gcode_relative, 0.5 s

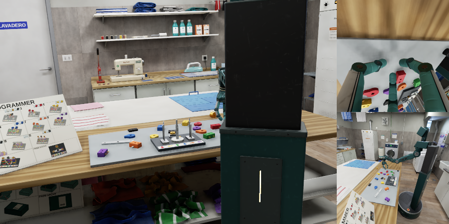R 566 208 45, -40 -7 -91, -90 -17 40, 35, tips 0 -26 152, 22 13 152, -22 13 152. Base. Camera -1010 -24 473, 92 32 -23, 32 -95 -5

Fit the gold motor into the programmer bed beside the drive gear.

G91 G1 X11.7 Y7.3 Z2.1 A1.0 B-5.2 C0.2 S35.2
